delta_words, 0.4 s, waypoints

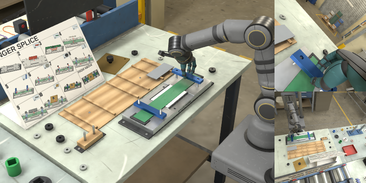R 185 887 1358, 0 100 2, 63 -2 78, 21, tips 12 23 104, 19 56 106, 5 56 105. Base. Camera 953, -1 58 81, 100 2 0

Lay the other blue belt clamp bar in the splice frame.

R right 1 down 10 close 15t501519494i499489497m500491497 B500500500
